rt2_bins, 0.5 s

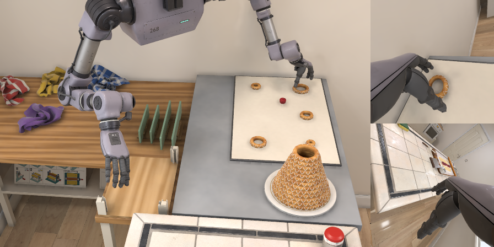R 360 -379 252, 0 -29 -96, 100 0 0, 96, tips 15 -12 123, 26 105 124, 5 106 125, -16 106 122, -40 102 103. L 68 712 74, 0 -1 -100, 18 -98 1, 93, tips 15 7 124, 25 -101 125, 5 -101 125, -11 -40 66, -27 -38 59. Base. Camera 1445 -759 1253, -70 41 -59, 53 85 -3

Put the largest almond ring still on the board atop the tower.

0 128 128 128 128 128 128 0 128 128 128 128 128 128 128 128 128 128 128 128 128 128 128 115 138 116 129 129 141 9 128 128 128 128 128 128 128 128 128 128 128 128 128 128 128 128 128 128
